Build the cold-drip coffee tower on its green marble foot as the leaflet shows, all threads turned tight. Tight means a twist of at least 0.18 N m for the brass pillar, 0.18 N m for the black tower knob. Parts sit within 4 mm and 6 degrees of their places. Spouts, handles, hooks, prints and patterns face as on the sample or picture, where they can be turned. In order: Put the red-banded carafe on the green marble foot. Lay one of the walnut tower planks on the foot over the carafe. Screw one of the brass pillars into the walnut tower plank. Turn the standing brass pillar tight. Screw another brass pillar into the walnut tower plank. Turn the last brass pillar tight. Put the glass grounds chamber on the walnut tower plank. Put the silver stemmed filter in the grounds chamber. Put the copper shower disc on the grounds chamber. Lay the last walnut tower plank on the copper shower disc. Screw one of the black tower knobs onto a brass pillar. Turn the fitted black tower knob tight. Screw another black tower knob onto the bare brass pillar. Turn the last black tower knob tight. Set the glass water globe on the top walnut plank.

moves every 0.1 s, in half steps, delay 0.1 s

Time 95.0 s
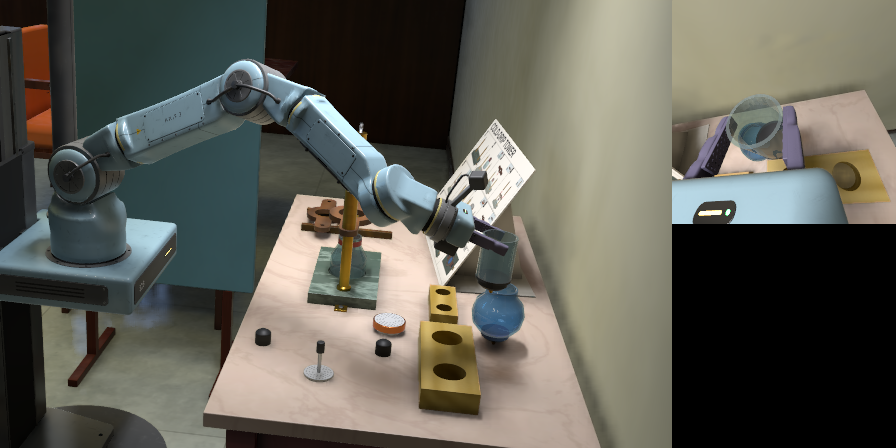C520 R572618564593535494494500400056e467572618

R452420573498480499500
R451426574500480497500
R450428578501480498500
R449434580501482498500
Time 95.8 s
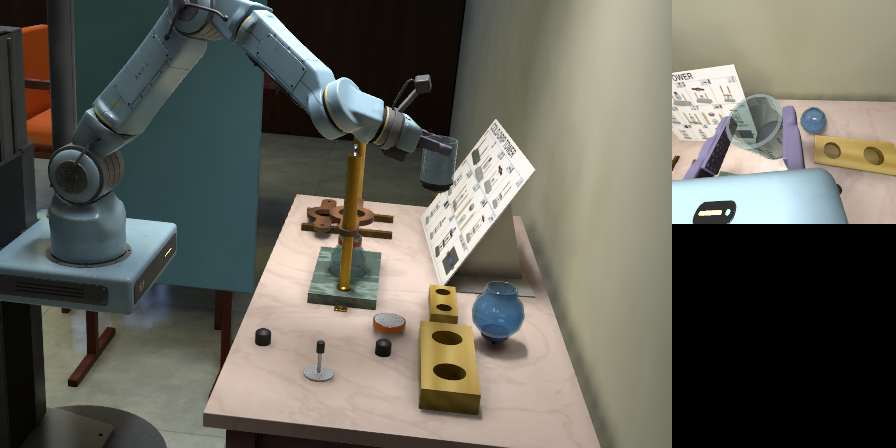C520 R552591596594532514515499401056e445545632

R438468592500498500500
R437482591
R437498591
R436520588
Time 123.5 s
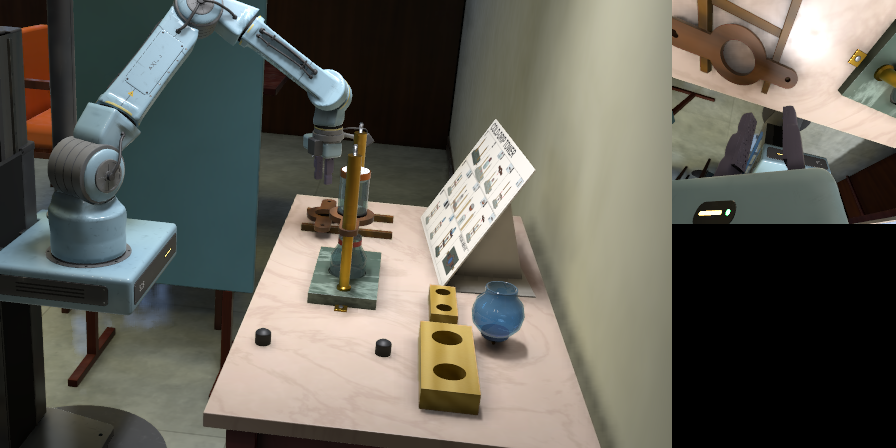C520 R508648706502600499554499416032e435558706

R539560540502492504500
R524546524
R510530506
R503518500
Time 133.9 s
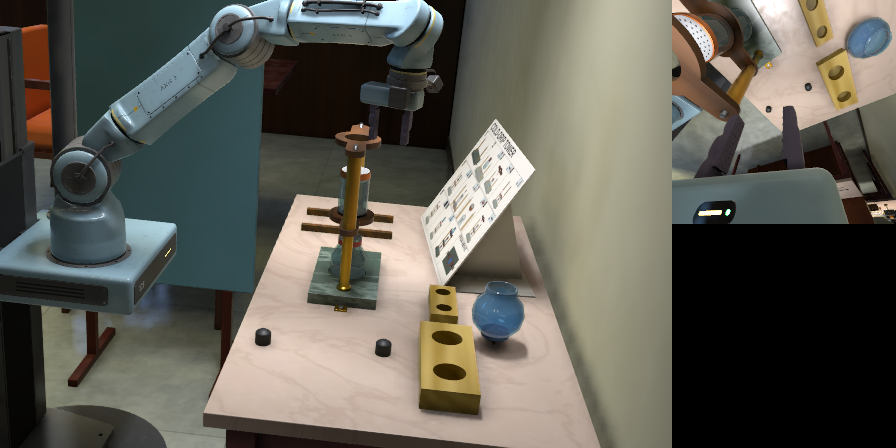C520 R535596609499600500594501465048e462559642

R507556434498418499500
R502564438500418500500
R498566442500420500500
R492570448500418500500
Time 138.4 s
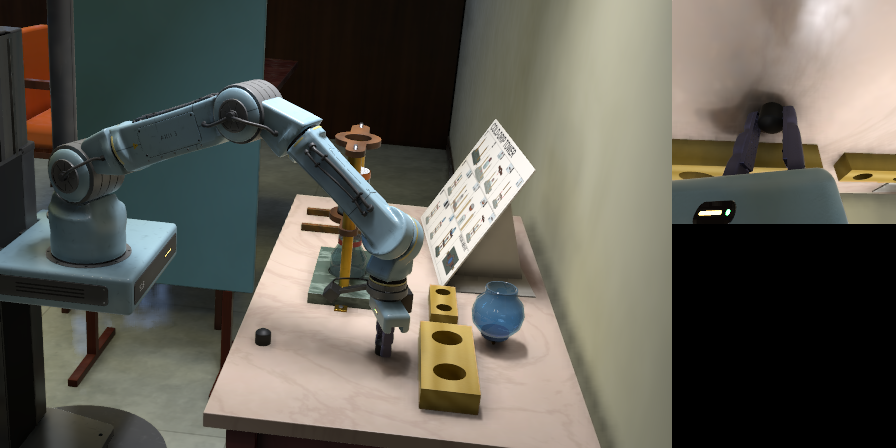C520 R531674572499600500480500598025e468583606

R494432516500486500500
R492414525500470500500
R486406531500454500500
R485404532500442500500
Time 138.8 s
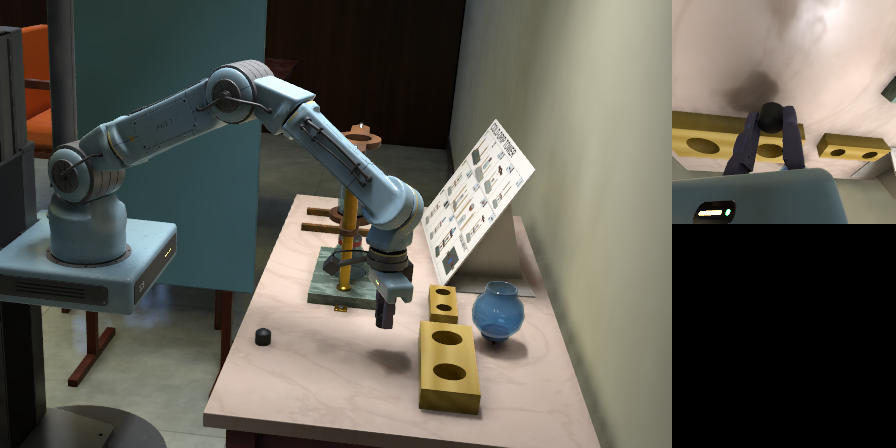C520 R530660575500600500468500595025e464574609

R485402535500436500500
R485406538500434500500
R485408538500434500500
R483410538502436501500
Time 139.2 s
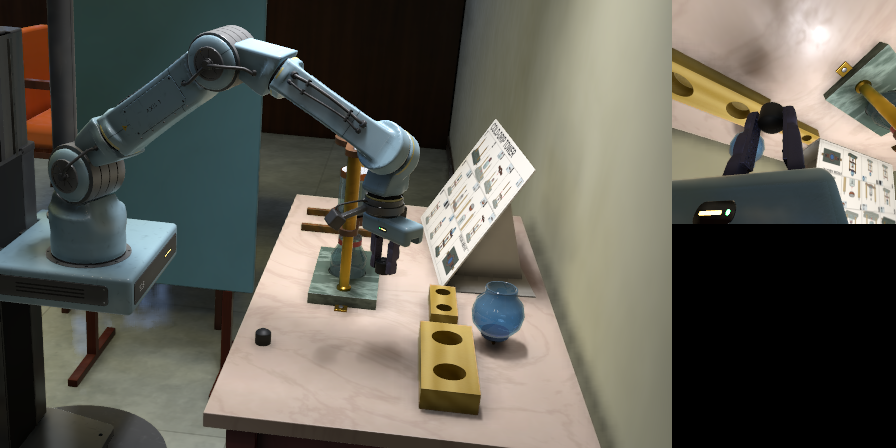C520 R527639583500600500429500571025e455561612

R483410541502434501500
R482410542500434500500
R482412545500434500500
R479414548500434500500
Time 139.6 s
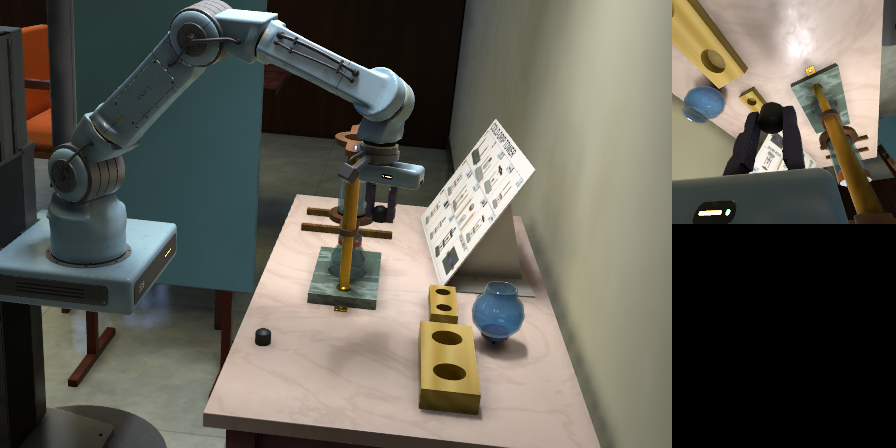C520 R523620591500600500404500529025e447552616

R481418549500434500500
R478418552500434500500
R477420557500436500500
R474428563500448500500
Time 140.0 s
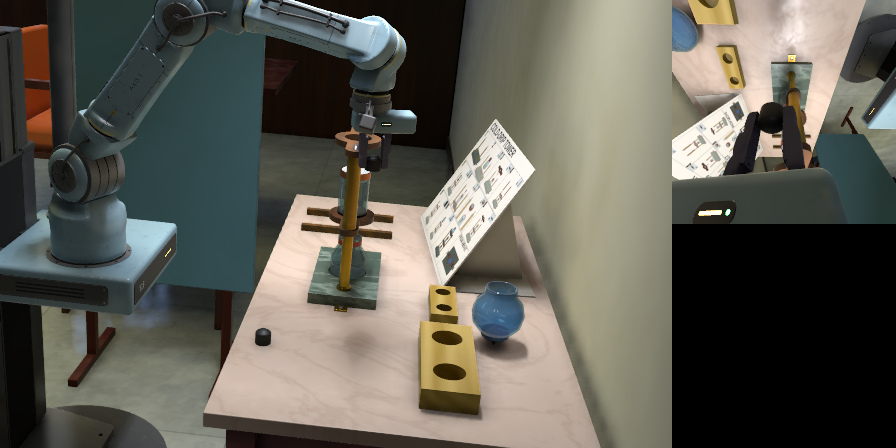C520 R519601602500600500402500479025e439545621

R476440564500462500500
R479464554500478500500
R483488541502490501500
R490510523502496501500
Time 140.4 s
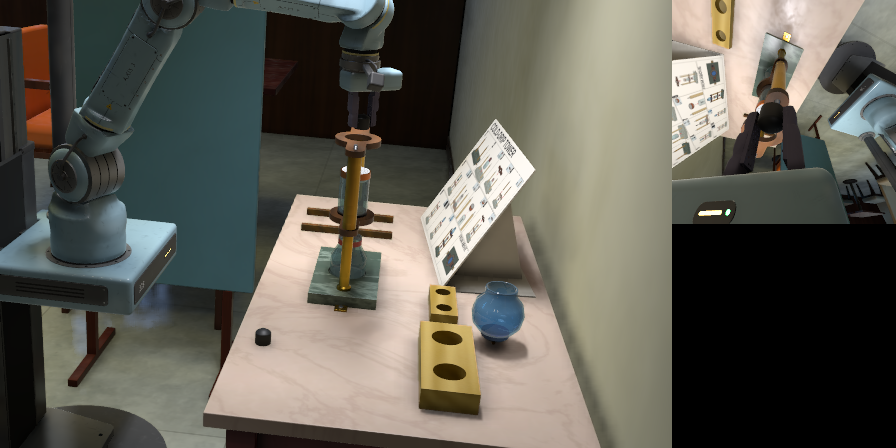C520 R514589615501600499413500452025e433539627

R499520507
R500520500
R500514500
R500510500
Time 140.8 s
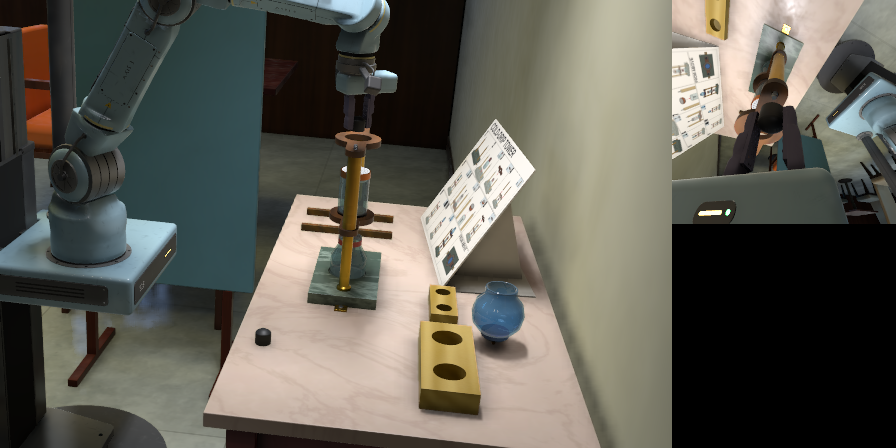C520 R513592618500600500413500450025e432539628

hold
R501504498
R500502500
hold
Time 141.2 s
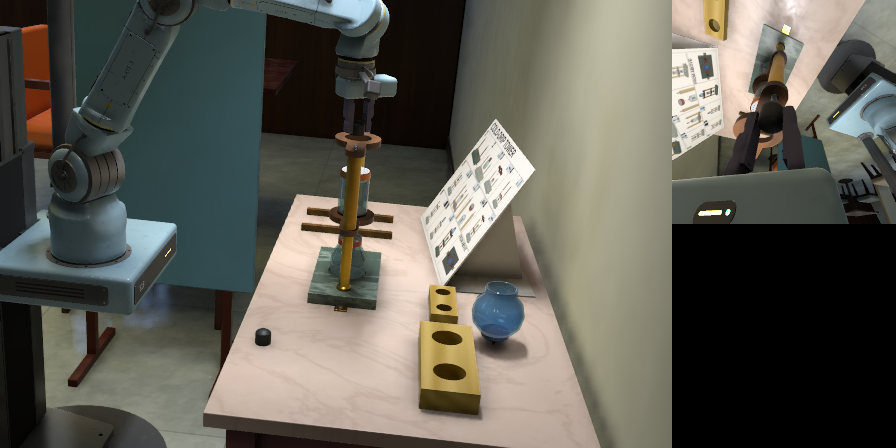C520 R513593618500600500413500450025e432539628

hold
hold
R500510500
R500520500497500500500
R501522498
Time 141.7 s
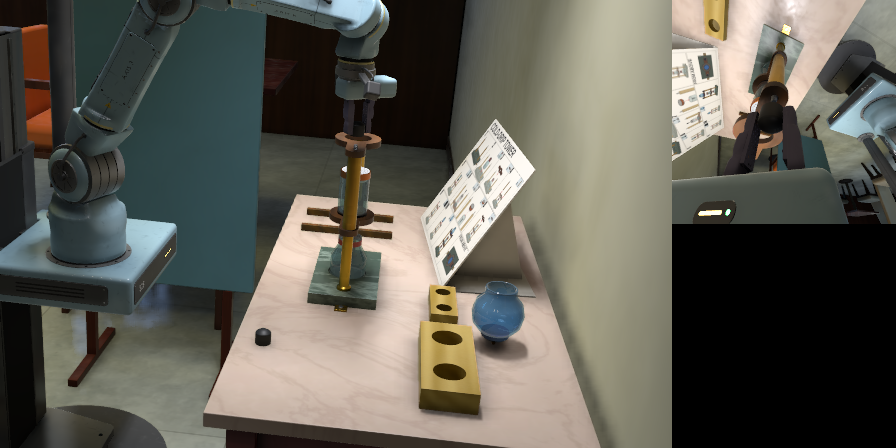C520 R513595618500600500413500450025e432539628

R500518500
R500516500
R500514500
hold
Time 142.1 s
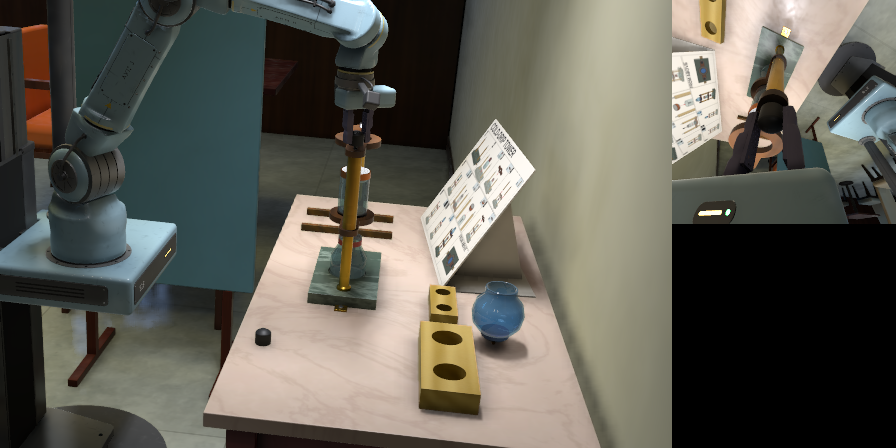C520 R513598618500600499413499450025e432539628

hold
R499502504500544500500
R498502509500588500500
R498502511500604500500
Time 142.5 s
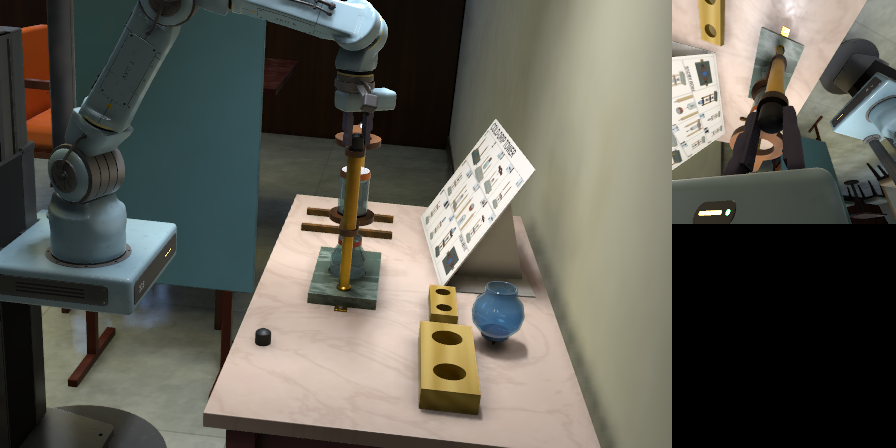C520 R512599619500600499405499470025e432538629

R501502511500604500500
R502502510500604500500
R504502511500604500500
R506502508500604500500
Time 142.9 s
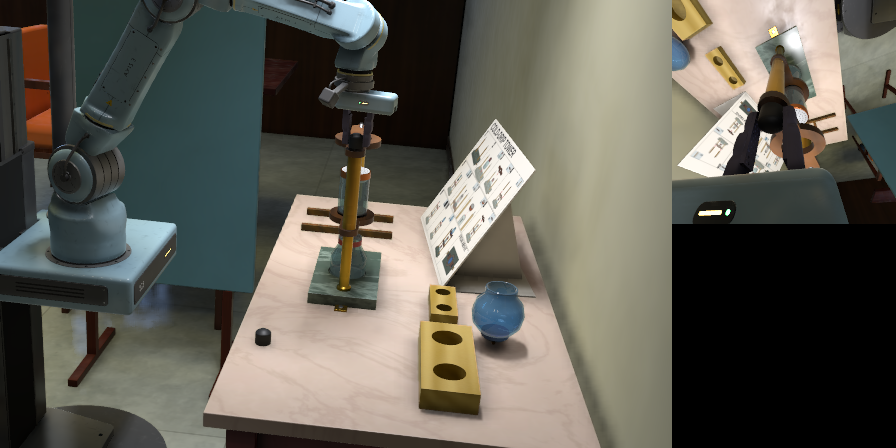C520 R513599621499600499411500545025e433538633

R509502508500604500500
R510502506499606502500
R512502505499608502500
R511502502500606500500
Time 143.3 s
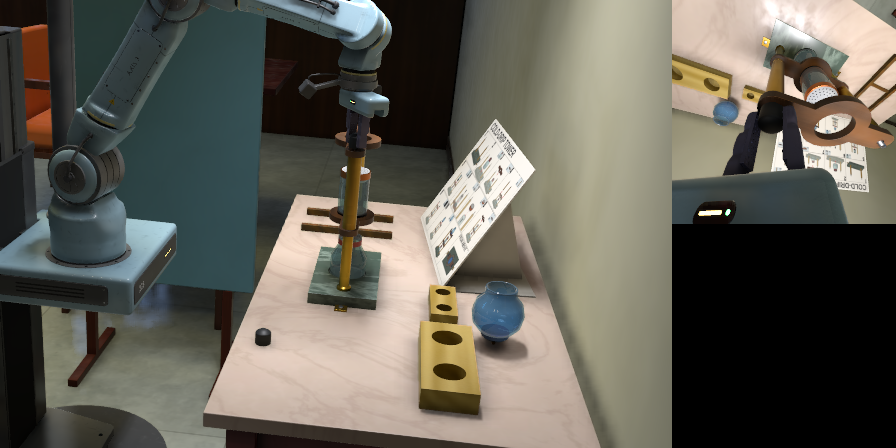C520 R514599623498600499459500591025e435539636

R511502499500608500500
R511502496499608502500
R511502496499610502500
R509502492500608500500
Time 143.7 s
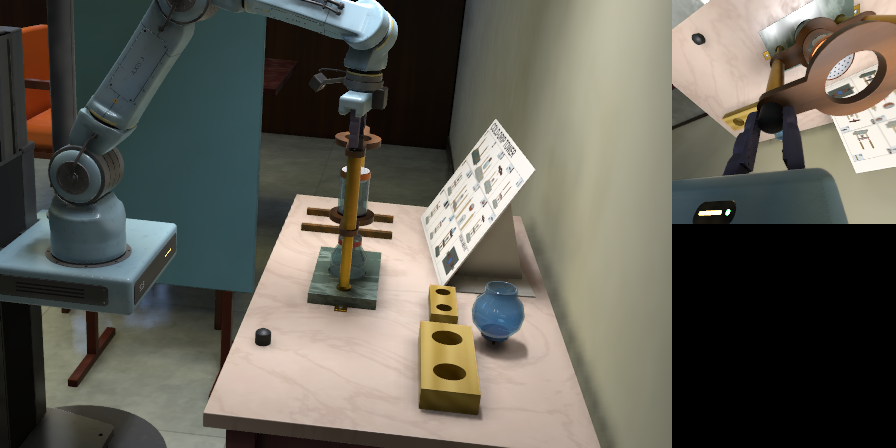C520 R517599623498600500538501593025e438540640

R508502491500610500500
R506502490499612502500
R505502488499614502500
R501502487499614502500
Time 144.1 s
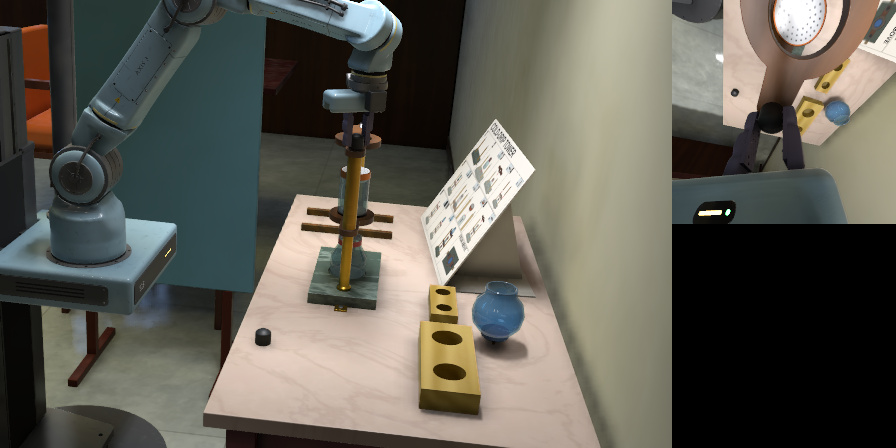C520 R518599621499600501597501526025e441542643

R498502487499612502500
R496502489500614500500
R494502489500612500500
R492504491502612501500
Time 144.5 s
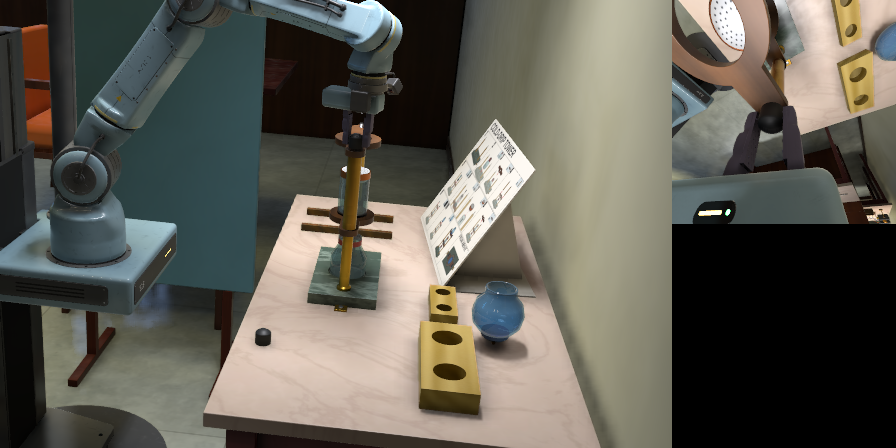C520 R518599618500600501589500454025e442542646

R490504494502612501500
R490502496499610502500
R490502499499594502510
R494502500500556500500
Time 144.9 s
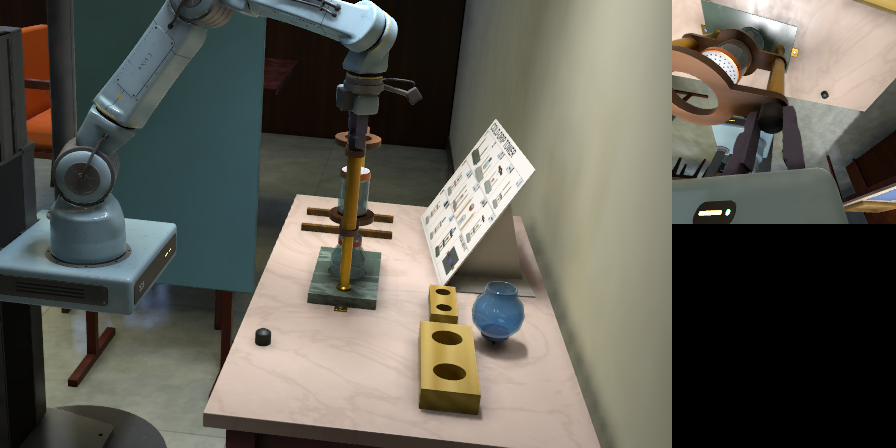C520 R516599616500600500517500401025e442542652

R499502502500520500500
R499502502
R502502501502490501500
R506500500502450501500
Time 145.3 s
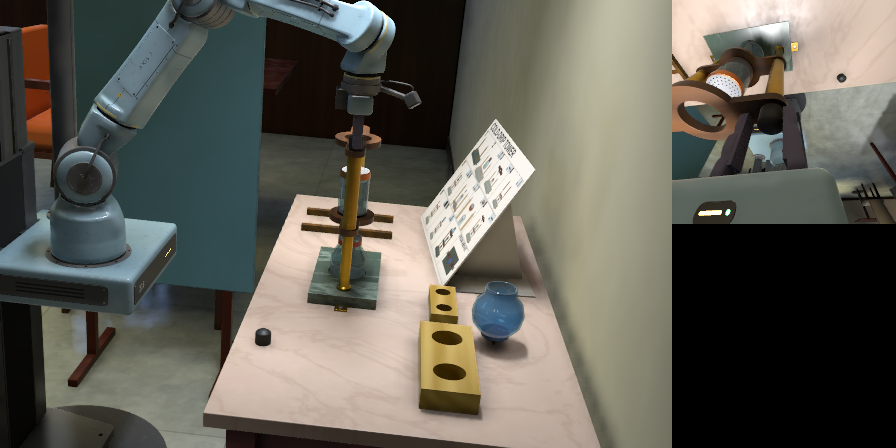C520 R515599616500600500500500400036e443543653

R511500499500410500500
R514498502501392498500
R513498506500388500500
R511500509500386500500
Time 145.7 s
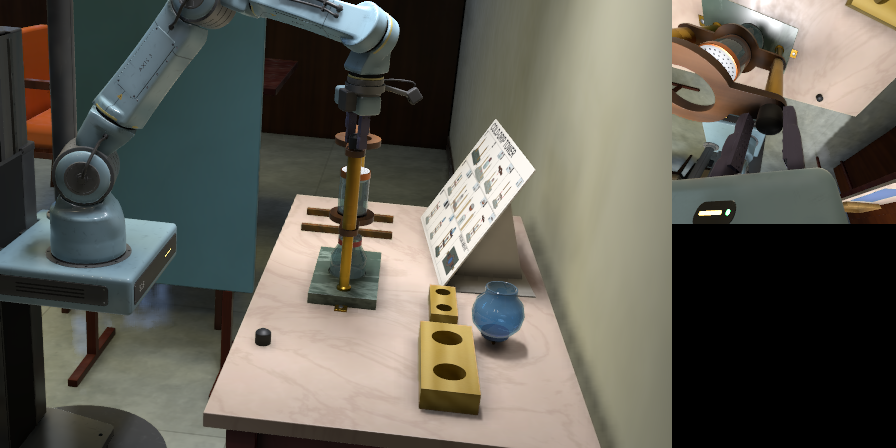C520 R517599616500600501552501414036e443543649

R509500514500388500500
R505500515500388500500
R501502517500388500500
R497500516500386500500
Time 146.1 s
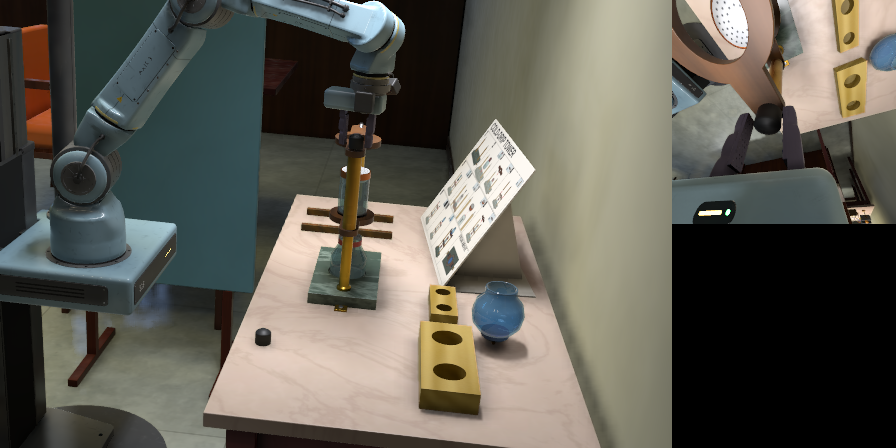C520 R519599619499600500598501482036e443542645

R495500514500388500500
R492500515500386500500
R491500511500390500500
R488500508500392500500
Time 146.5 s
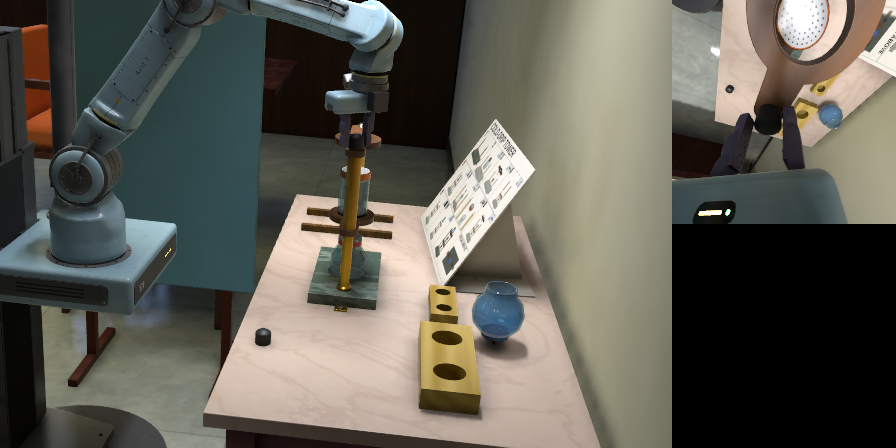C520 R519600622499600500578501562036e440541642

R486500507500394500500
R486498504500394500500
R484500500500394500500
R484500497500394500500
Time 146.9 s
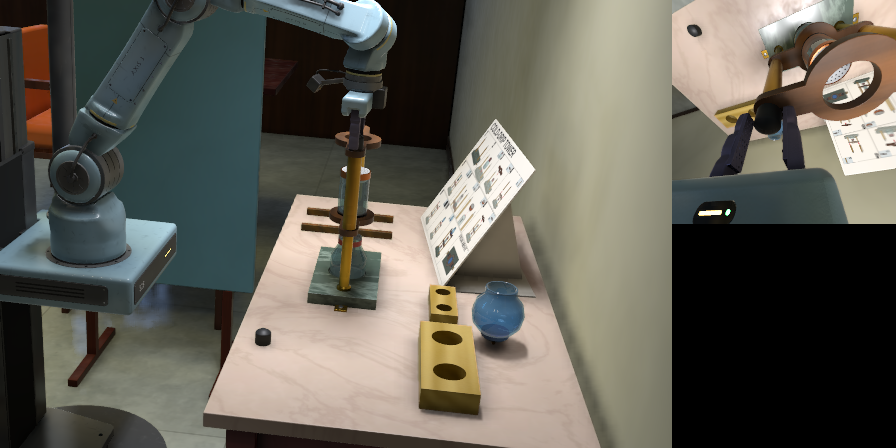C520 R516599624499600500510501599036e437539639

R486500495501396498500
R488500492501398498500
R489500491500396500500
R491500489500398500500
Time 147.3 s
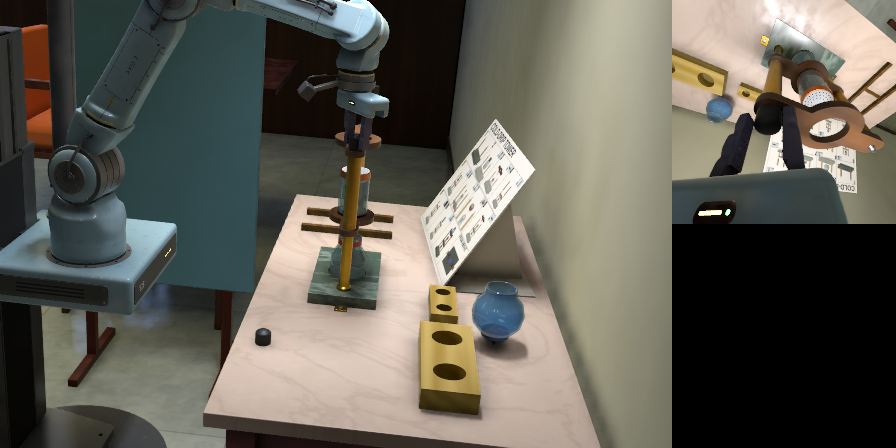C520 R513599623499600500437500577036e433538635

R495500488500398500500
R499500486500396500500
R503502487502402501464
R505502491502438501500
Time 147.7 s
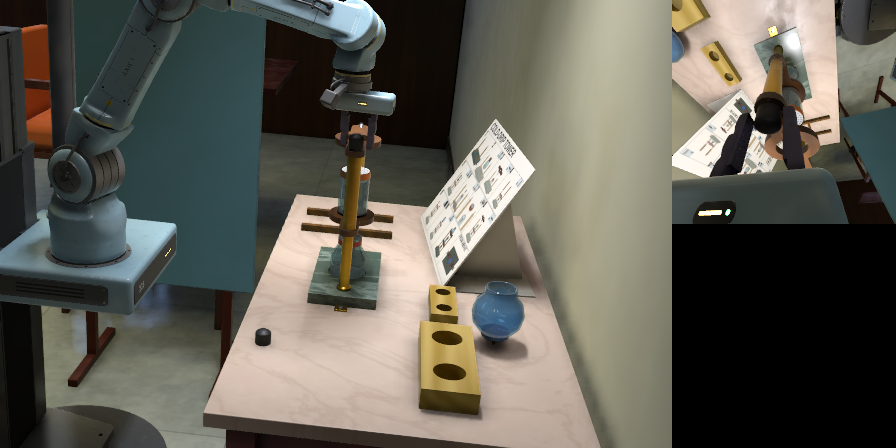C520 R512600620499600499400499501036e432538630

R503500497500476500500
hold
hold
hold
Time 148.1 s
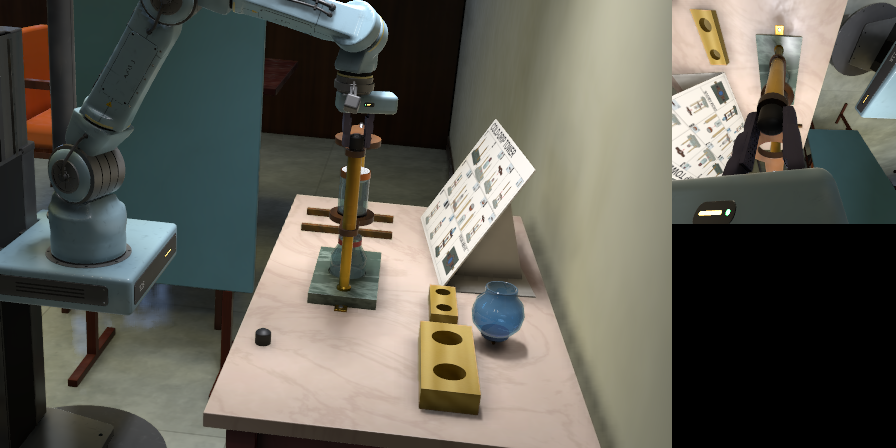C520 R512600619499600499402499482026e432539629

hold
hold
R498500506500544500500
R499500510500586500500
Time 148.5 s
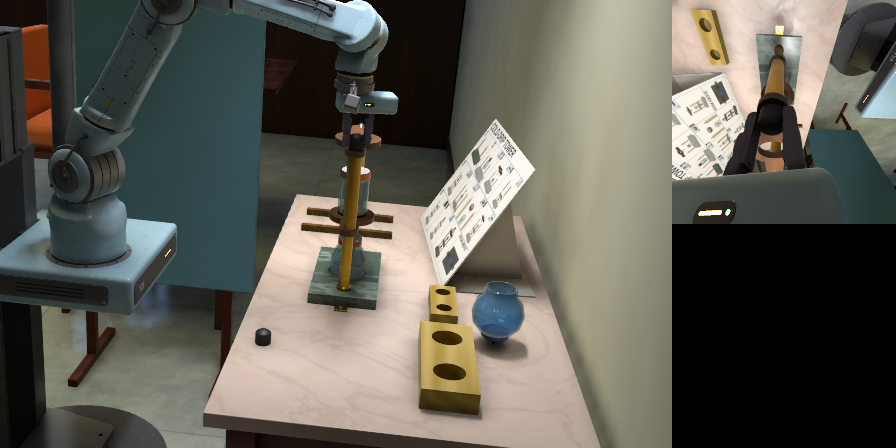C520 R512600619499600500400499494025e433538630

R502500513500602500500
R502500513498606499500
R505500512498604499500
R508500509500602500500
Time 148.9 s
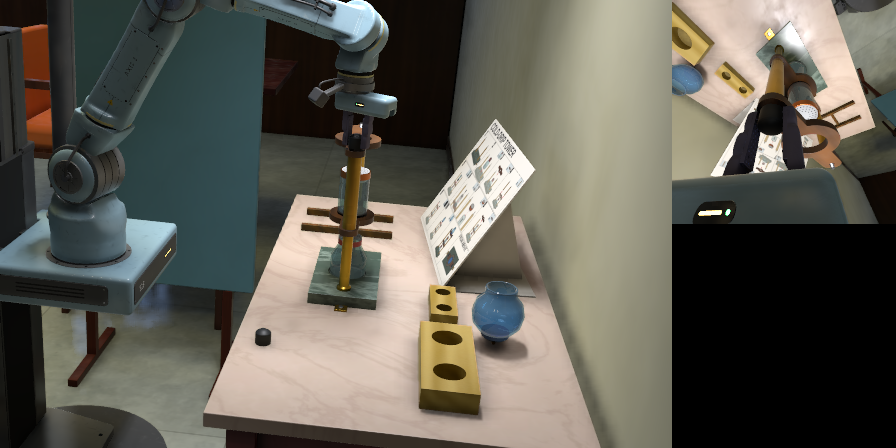C520 R513600621499600500418499558025e433538633

R509500508500604500500
R510500506500604500500
R512500505500604500500
R513500501500606500500
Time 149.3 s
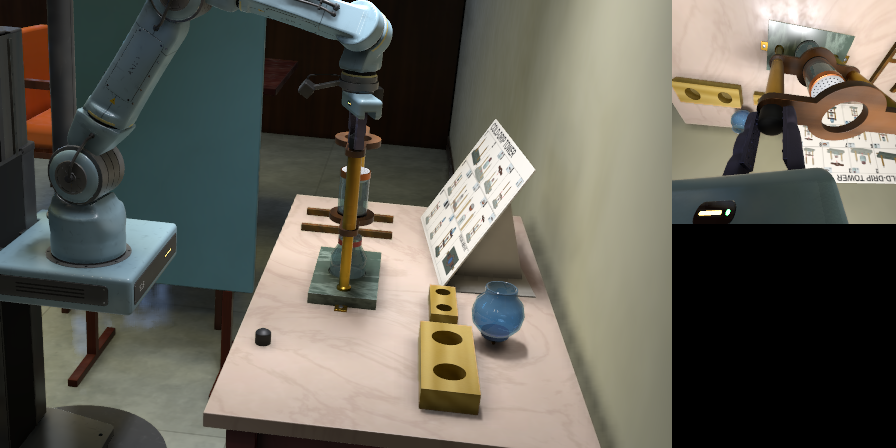C520 R515600623499600500492500600025e436539638

R514500499499606502500
R513500498499608502500
R511500494497608500500
R511500491499610502500
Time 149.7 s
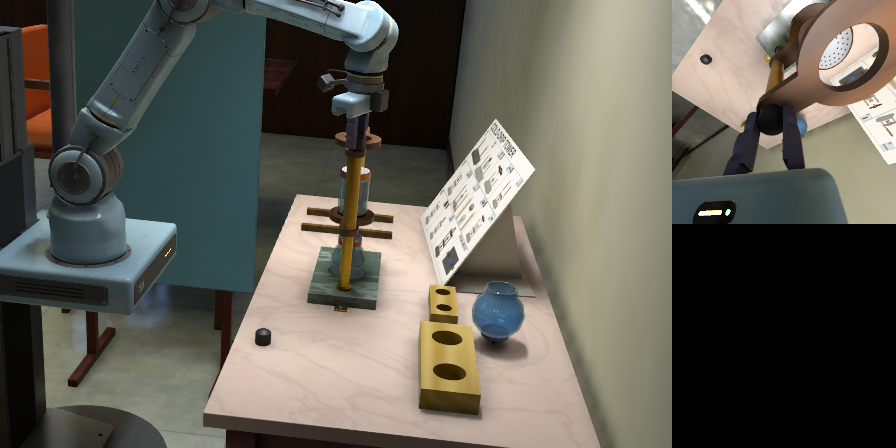C520 R517600622499600500566500575025e439540641

R509500489499610502500
R505500488499610502500
R503500487499614502500
R501500487499614502500
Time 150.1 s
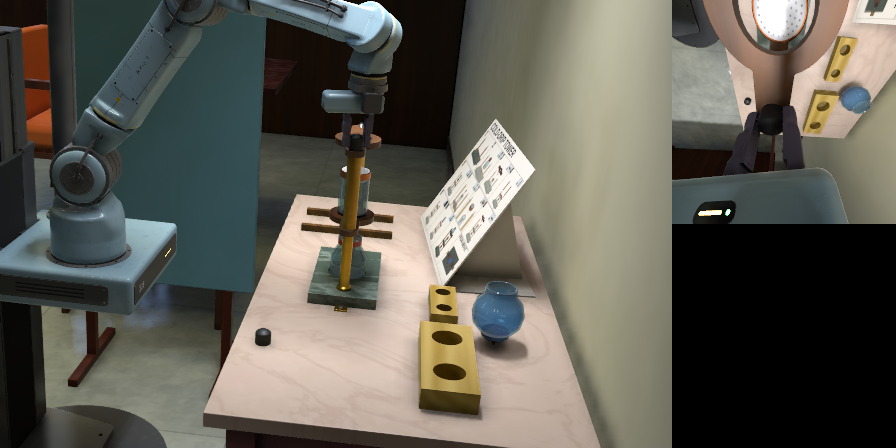C520 R519600620499600500599500511025e441541644

R498500487499612502500
R495500488499612502500
R492500488499612502500
R489500491499610502500
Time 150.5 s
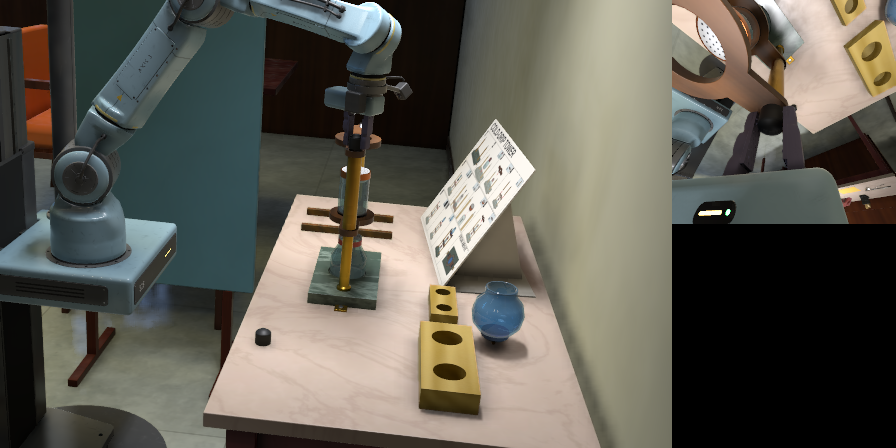C520 R518600618500600500574500433025e442542647

R488500492499612502500
R488500495500608500510
R491500498500570500500
hold
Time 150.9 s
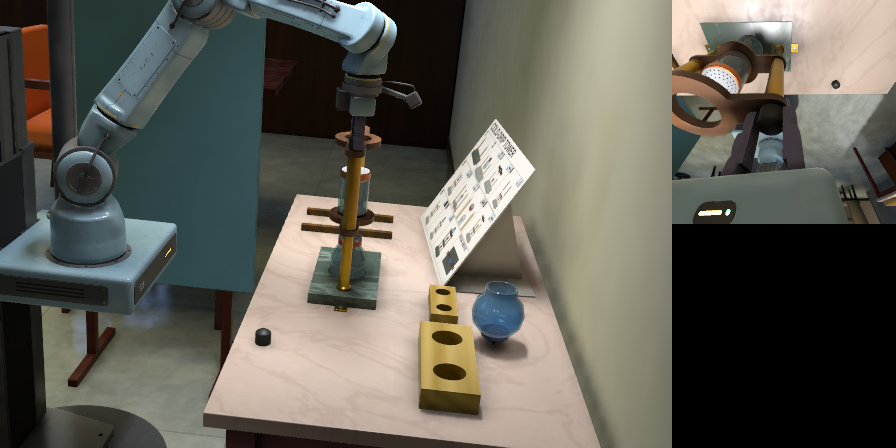C520 R515600616500600500502500400036e443543653

hold
R500500500500494500500
R506500500500458500500
R513500498502416501500
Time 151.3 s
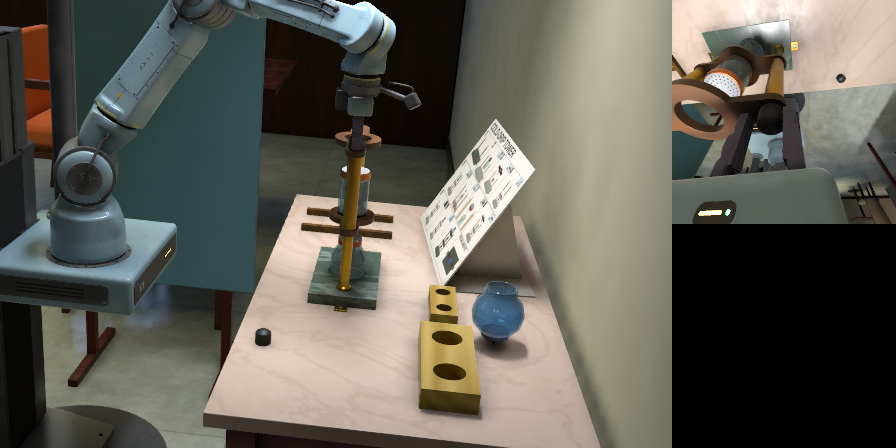C520 R515600616499600500505500400036e443543653

R516500500502392501500
R514500505500388500500
R511498512500386500500
R509500514500386500500
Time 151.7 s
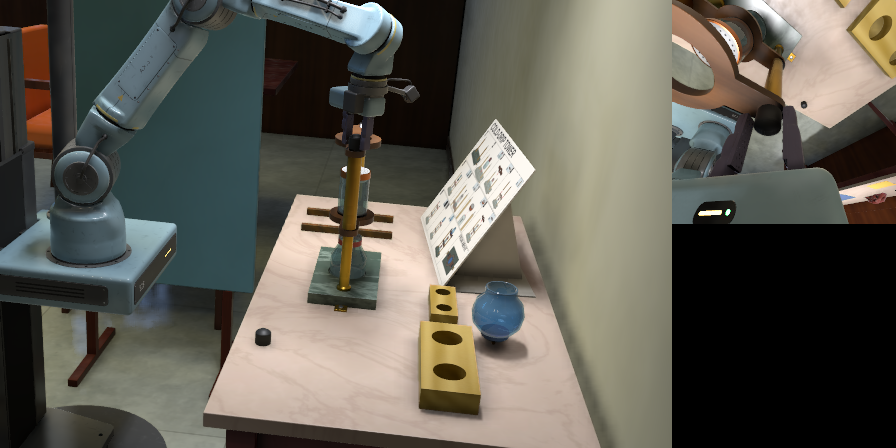C520 R519600617499600500581501442036e443543647

R505500515500388500500
R502500515500388500500
R498500517500386500500
R495500514502386501500
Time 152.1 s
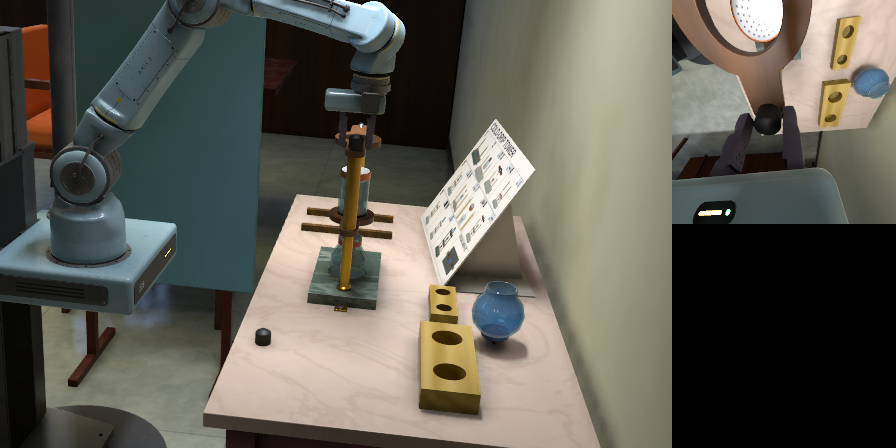C520 R519600621499600499598501522036e442542644

R491500513502386501500
R489500512501390498500
R488500511501392498500
R486500507500392500500
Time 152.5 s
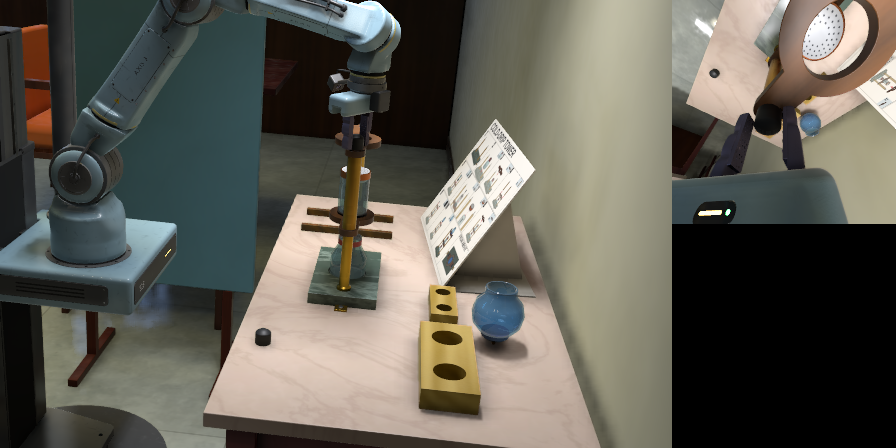C520 R517600623499600500549500587036e438540640

R486500504500392500500
R485498502500394500500
R486498498500396500500
R486500495500398500500
